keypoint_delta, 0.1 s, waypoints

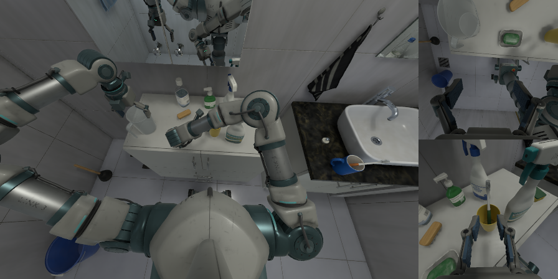R -7 593 389, 56 54 63, 75 0 -66, 36. L -296 465 343, 0 100 0, 100 0 -2, 96. Base. Camera 1624, 0 89 45, 100 0 0

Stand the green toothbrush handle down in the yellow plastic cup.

done
